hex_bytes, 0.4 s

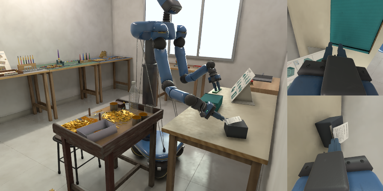R 494 504 1136, 87 45 -20, 44 -89 -10, 0. L 654 468 1673, 28 90 -34, -72 42 55, 20. Base. Camera 596, 1 30 95, 100 -2 0

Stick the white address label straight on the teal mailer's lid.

7FC973720800800800FFA800800800800800800C83800800800
